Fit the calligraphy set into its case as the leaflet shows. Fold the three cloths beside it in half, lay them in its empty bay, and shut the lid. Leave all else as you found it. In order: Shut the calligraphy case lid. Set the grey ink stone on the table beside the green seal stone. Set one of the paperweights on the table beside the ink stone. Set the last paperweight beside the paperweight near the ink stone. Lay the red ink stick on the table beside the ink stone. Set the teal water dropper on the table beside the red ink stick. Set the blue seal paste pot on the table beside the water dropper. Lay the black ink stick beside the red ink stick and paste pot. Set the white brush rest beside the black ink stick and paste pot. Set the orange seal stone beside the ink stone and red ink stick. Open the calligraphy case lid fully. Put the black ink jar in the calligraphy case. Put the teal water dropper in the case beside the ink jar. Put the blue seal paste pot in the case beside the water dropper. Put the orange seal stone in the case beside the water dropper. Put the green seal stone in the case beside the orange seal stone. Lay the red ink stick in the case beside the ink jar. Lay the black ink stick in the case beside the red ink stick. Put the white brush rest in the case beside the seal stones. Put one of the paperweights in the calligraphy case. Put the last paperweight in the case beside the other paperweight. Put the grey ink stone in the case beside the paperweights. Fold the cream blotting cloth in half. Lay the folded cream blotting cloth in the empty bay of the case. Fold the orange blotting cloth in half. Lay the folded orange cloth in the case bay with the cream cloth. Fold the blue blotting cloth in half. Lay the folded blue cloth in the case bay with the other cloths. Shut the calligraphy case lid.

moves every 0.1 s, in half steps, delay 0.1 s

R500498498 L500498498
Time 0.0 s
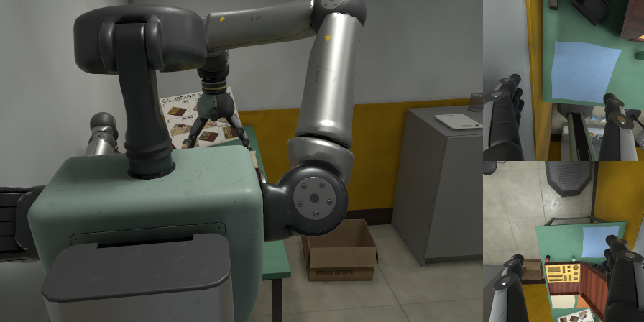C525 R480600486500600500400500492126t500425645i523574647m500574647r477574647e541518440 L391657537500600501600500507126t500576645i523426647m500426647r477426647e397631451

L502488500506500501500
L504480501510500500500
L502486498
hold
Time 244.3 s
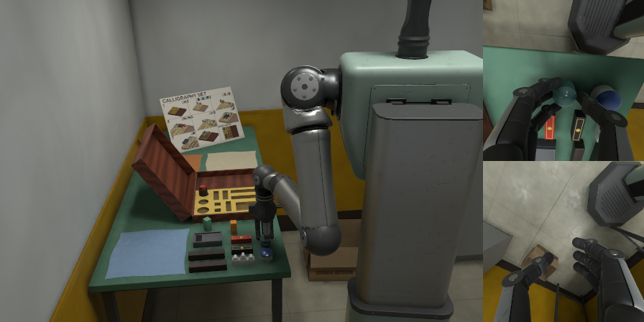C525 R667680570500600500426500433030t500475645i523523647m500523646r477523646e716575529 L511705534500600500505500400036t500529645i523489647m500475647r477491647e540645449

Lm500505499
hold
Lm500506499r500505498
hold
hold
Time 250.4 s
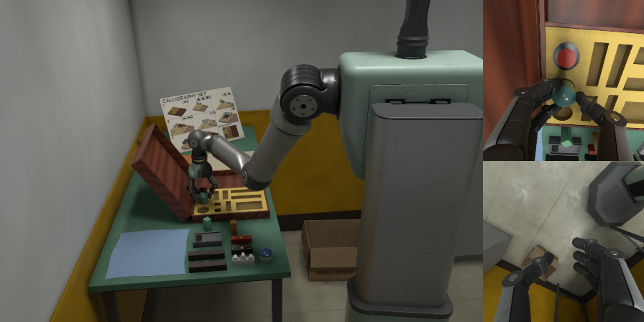C525 R667680571500600500426500433030t500475645i523523647m500523646r477523646e717575528 L454696595500600500600500504033t500527645i523490647m500476647r477492646e505641525

L500508498
L500504498
L500502498
hold
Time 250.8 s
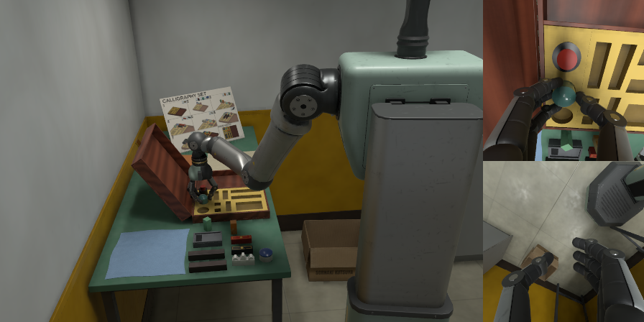C525 R667680571500600500426500433030t500475645i523523647m500523646r477523646e717575528 L454698595500600500600500504033t500527645i523490647m500476647r477492646e506641525

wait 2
L500498498t500496499i500502499m500504499r500501499
Lt500499500i500501500m500501500r500501500
Lt500501500i500499500m500499500r500499500
Lm500499500r500499500
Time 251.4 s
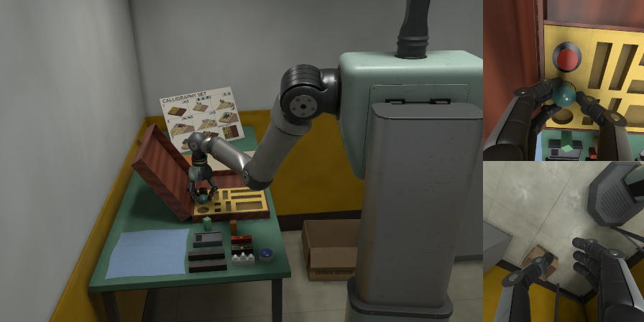C525 R667680571500600500426500433030t500475645i523523647m500523646r477523646e717575528 L453698595500600500600500504034t500528645i523490647m500476647r477492646e506641525

Lt500501500i500498500m500499500r500498500
Lt500501500m500499500r500498500
Lt500505500i500494500m500495500r500494500
Lt500508500i500488500m500492500r500488500
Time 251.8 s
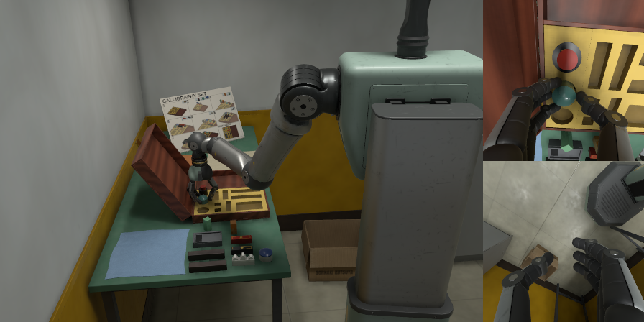C525 R667680571500600500426500433030t500475645i523523647m500523646r477523646e717575528 L454698595500600500600500504039t500530645i523487647m500473647r477489647e506641525

Li500483499r500483500
Lt500504500i500485500m500497500r500485500
Lt500501500i500491500r500490500
Lt500499500m500502500
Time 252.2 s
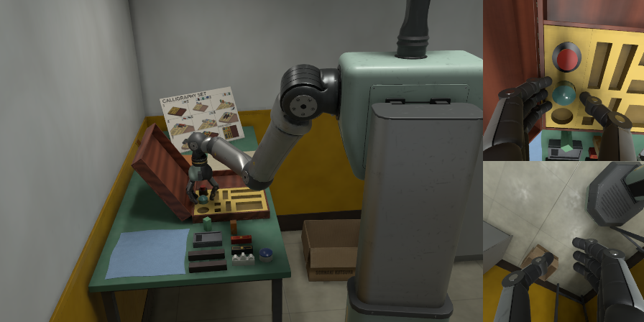C525 R667680571500600500426500433030t500475645i523523647m500523646r477523646e717575528 L454698595500600500600500504051t500536645i523471647m500467647r477472647e506641525

Lt500498500i500499500m500503500
Lt500497500
Lt500497500
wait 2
R500494498 L500494498
